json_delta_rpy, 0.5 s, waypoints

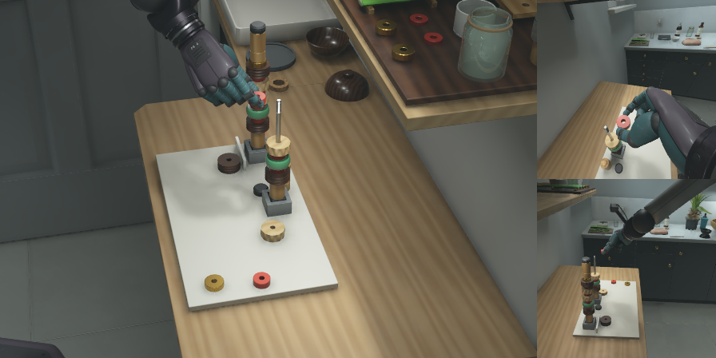R 612 116 271, 60 23 -77, 36 -93 0, 14, tips 15 26 124, 16 65 125, 7 44 64, -10 41 58, -22 41 53. Base. Camera 815 -1091 1061, -12 78 -62, 99 15 1

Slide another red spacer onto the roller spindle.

{"arm": {"position": {"x": 20.2, "y": 18.7, "z": -0.9}, "rotation": {"roll": -0.1, "pitch": 0.1, "yaw": 0.0}, "grip": 0.00, "thumb": {"thumb_x": 2.0, "thumb_y": 6.0, "thumb_z": -1.0}, "index": {"index_x": 0.8, "index_y": -6.9, "index_z": -1.8}, "middle": {"middle_x": -0.1, "middle_y": 0.0, "middle_z": 0.8}, "ring": {"ring_x": -0.3, "ring_y": 0.3, "ring_z": -0.4}, "little": {"little_x": 0.5, "little_y": 0.0, "little_z": 0.1}}, "base": {"forward": -0.4, "left": -0.1, "turn_left": 0.0}}
